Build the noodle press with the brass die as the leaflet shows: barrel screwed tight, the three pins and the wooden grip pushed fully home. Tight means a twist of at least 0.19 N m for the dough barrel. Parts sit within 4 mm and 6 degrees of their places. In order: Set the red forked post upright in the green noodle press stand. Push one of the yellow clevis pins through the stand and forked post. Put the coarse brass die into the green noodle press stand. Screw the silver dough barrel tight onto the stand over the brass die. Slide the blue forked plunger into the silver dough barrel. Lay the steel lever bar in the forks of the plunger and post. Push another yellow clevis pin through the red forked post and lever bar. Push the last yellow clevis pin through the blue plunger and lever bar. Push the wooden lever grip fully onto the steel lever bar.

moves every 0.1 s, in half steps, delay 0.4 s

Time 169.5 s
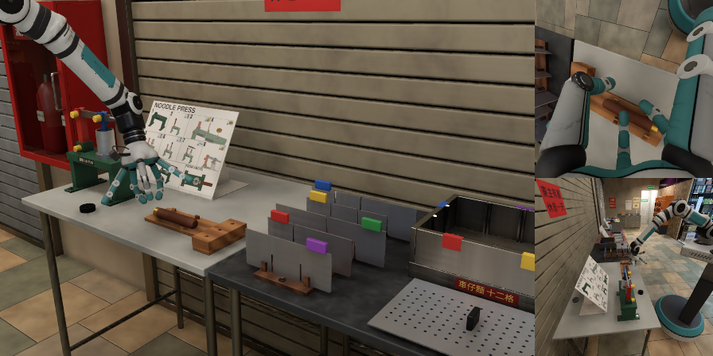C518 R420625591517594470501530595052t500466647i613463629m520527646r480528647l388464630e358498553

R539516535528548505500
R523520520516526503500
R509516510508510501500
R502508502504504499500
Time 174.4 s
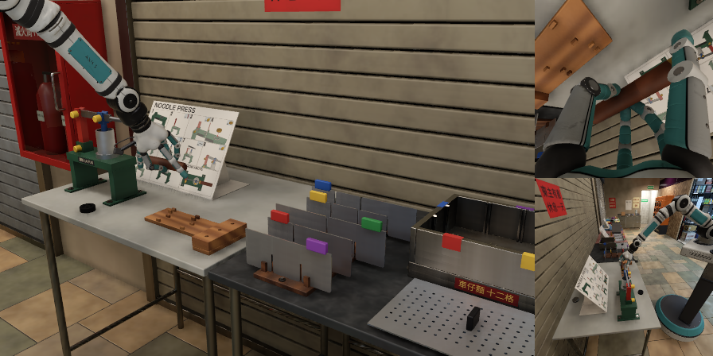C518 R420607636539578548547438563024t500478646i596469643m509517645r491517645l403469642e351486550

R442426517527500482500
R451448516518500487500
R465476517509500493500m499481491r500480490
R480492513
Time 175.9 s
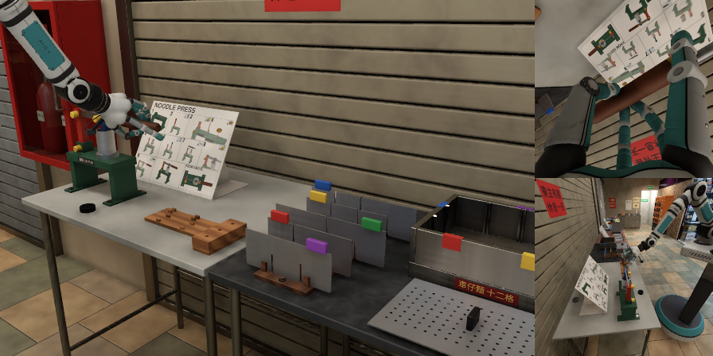C518 R404585645552553567533415542024t500477646i596469643m510516645r490516645l403468642e337474546

R491494503502502500500
R491496503m504481493r495480492
R491496505
R491496505
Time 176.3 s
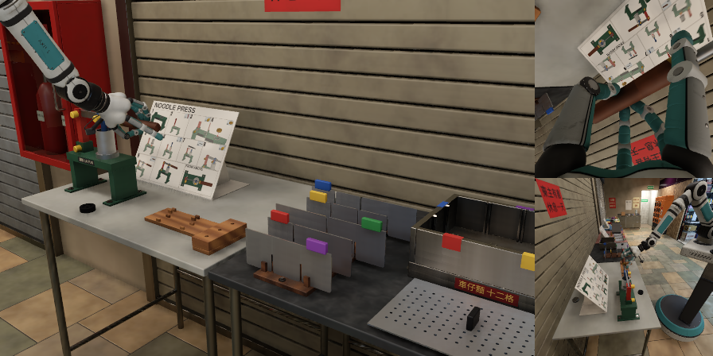C518 R403585645552553567533415542024t500477646i596469643m510516645r490516645l402468642e336473546

R489498504t500526483m505481492r495480492
R489498504
R489496504
R489496502t500527483m506481492r494480492
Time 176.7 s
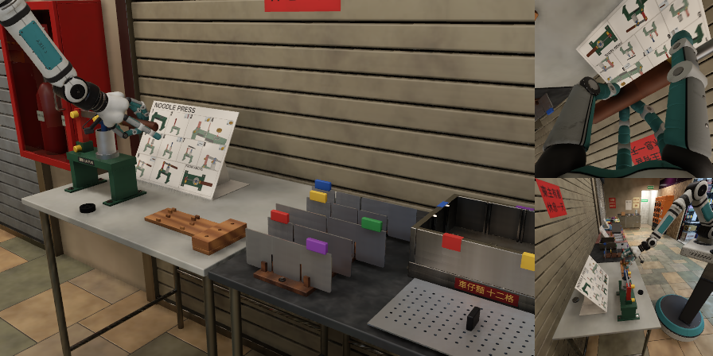C518 R401585647553553566533415541025t500477646i596469643m510516645r490516645l402468642e335473547

R489496502
R489498504
R491496507
R491496505
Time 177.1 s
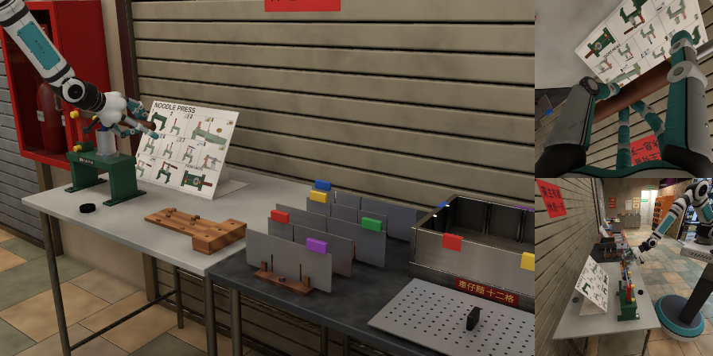C518 R400585648553553566533415541025t500476646i596469643m511516645r489515645l402468642e335474548

R489498502
R489498504
R489498504
R489498504r494481493
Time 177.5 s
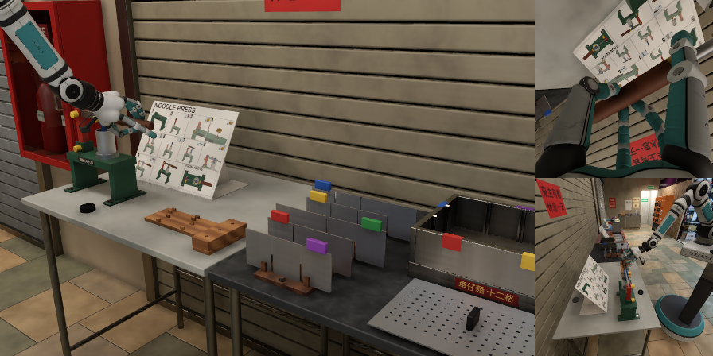C518 R398584650553553566533415541025t500476646i596469643m512515645r489515645l402468642e334474549

R489498504
R489496504
R489496504
R489498504
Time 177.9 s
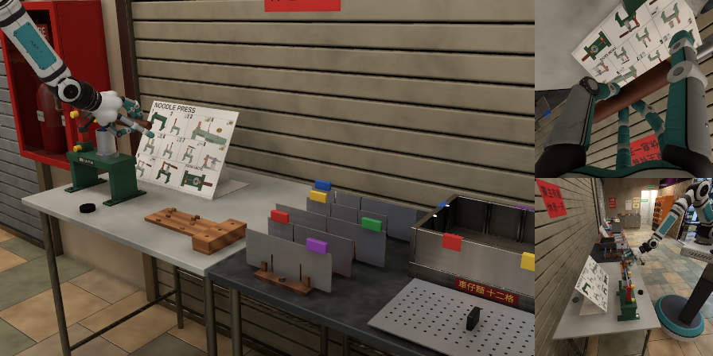C518 R396585651553553566533415541026t500476646i596469643m512515645r488515646l402468642e333474549

R489498504
R491496505
R491496505
R489498504t500528482m505481493
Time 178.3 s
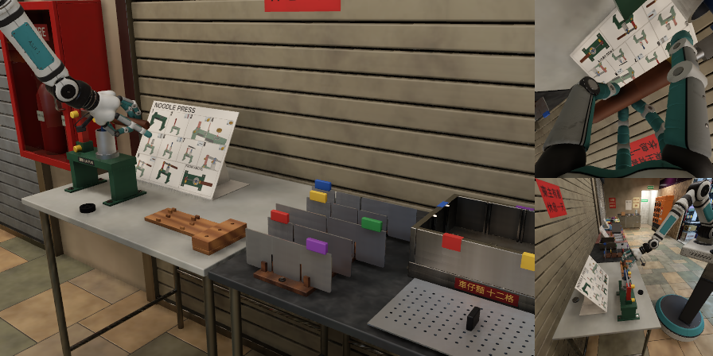C518 R394585653553553566533415541026t500476646i596469643m512515645r488515646l402468642e332474550

R489498504
R489496502
R489496502
R491498503
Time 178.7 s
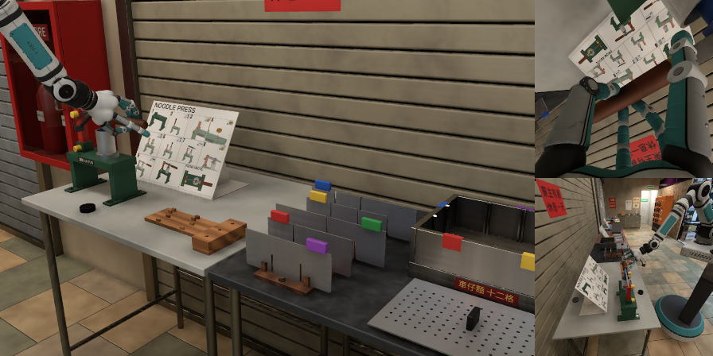C518 R392585654553553566533415541026t500476646i596469643m512515645r488515646l402468642e331474551

R496498501
hold
hold
Rt500522487m500487494r500487494
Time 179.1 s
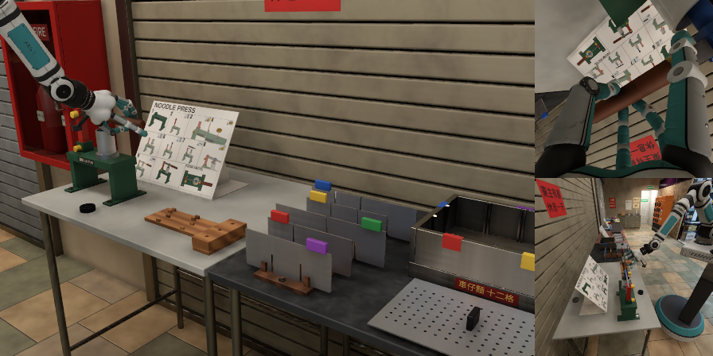C518 R390585655553553566533415541027t500477646i596469643m513516646r487515646l402468642e330475551

Rt500508496m501495498r499495498l499500500
Rt500499500m501500500r499500500
Rm501500500r499500500
Rm501501500r499500500
Rt500500499m501501500r499501500l501500501
Rt500498499i501500499m503503500r497503500l500500501
Rt500493500i506498496m505507500r494508500l495498496
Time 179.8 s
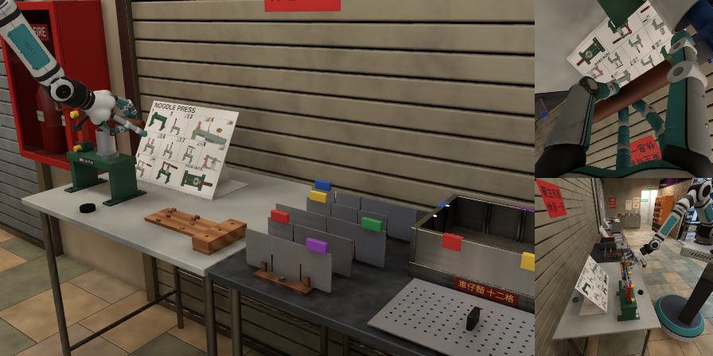C518 R390585656553553567533415541029t500474647i596469643m513517646r487517646l402469642e330475551

Rt500492500i510497493l493497494
Rt500496500i511496492r497506500l488496491
R499496496i509497493m501503500l488496490
R492490487t500502500i508497493l491497493
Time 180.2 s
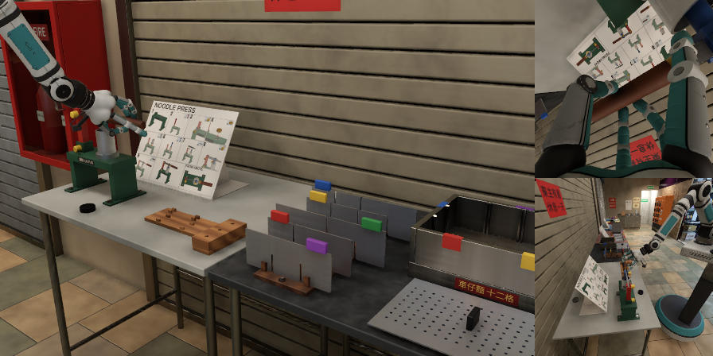C518 R390585656553553567533415541037t500471646i597469642m516520646r485520646l402468641e330475551

R482482477i506498495
R471470465i504499496l496499497
R465462454l496499496
R464454447i501500499
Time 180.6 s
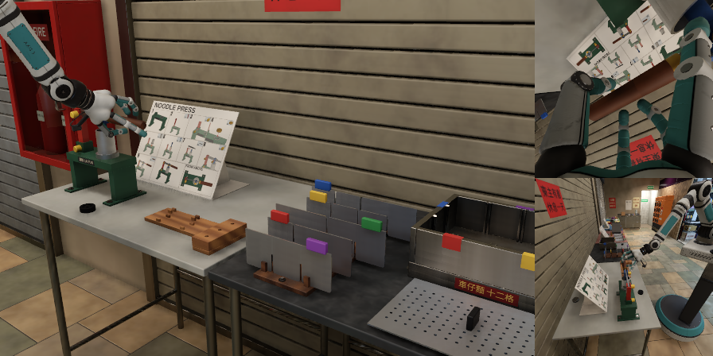C518 R389583654553553567533415541047t500468646i609464632m518525646r482525646l393465634e329474551

R466446446i504499496l496499496
R467438442i504499496l498499498
R467434440
R475448453i502499498l497499498
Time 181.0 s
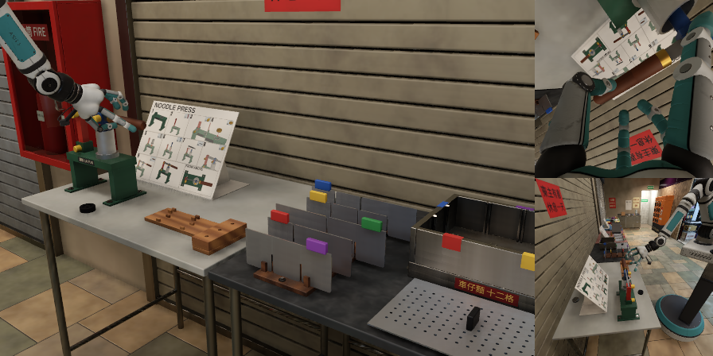C518 R381575644553553567533415541047t500468646i610465632m518525646r482525646l391465633e324465542

R486470471l496499496
R494486487l497499497
Ri503499497
hold
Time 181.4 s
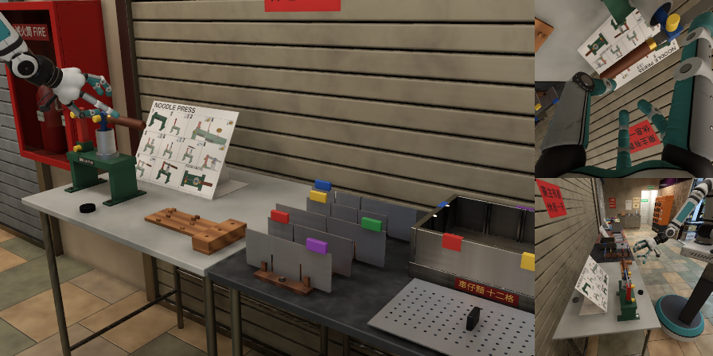C518 R376563634553553567533415541047t500468646i610464632m518525646r482525646l390464632e318456527

hold
hold
hold
hold
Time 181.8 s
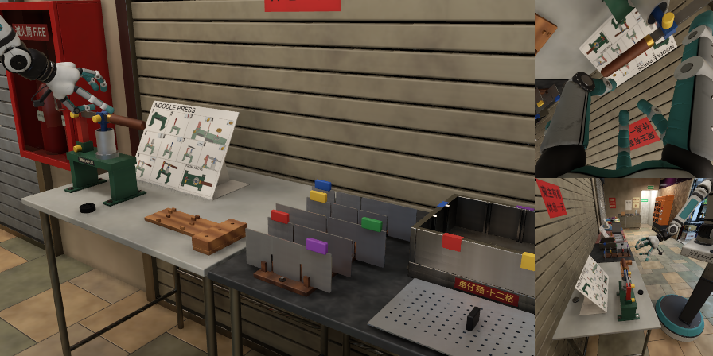C518 R375562632553553567533415541047t500468646i611464631m518525646r482525646l387463629e317455524

R501498496
hold
hold
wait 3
R500498498
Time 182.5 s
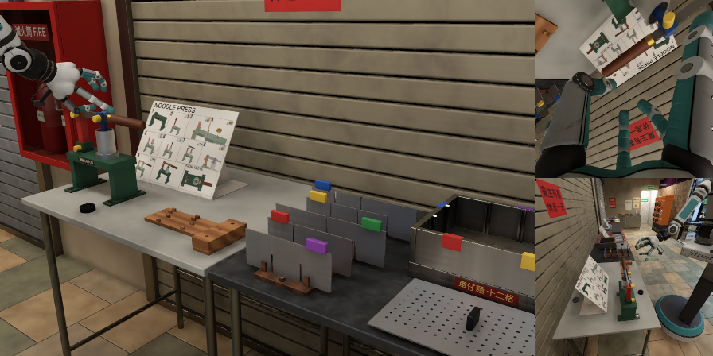C518 R375562632553553567533415541047t500468646i611464631m518525646r482525646l387463629e317455524

hold
hold
hold
hold
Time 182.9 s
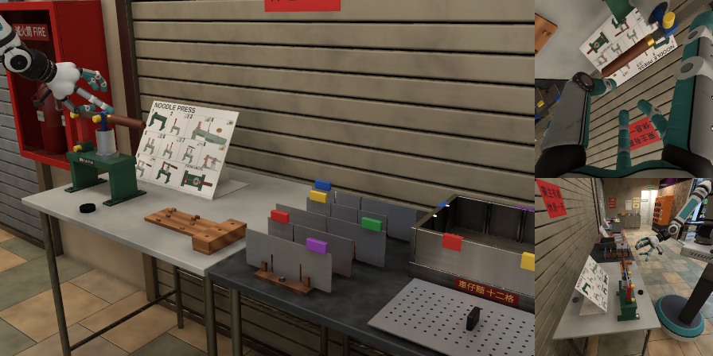C518 R375562632553553567533415541047t500468646i611464631m518525646r482525646l387463629e317455524

hold
hold
hold
hold
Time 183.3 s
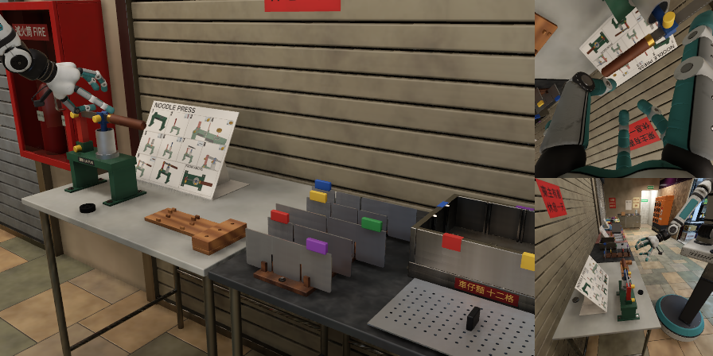C518 R375562632553553567533415541047t500468646i611464631m518525646r482525646l387463629e317455524

done
